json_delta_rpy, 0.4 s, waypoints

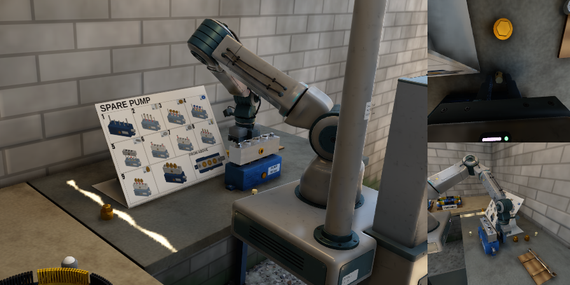R 511 -125 35, 0 -1 -100, 13 -99 1, 27. Base. Camera -537 845 587, 74 -59 -33, -61 -79 4

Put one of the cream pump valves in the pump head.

{"arm": {"position": {"x": 0.1, "y": 0.1, "z": 14.9}, "grip": 0.06}, "base": {"forward": 0.2, "left": 0.0, "turn_left": 0.0}}
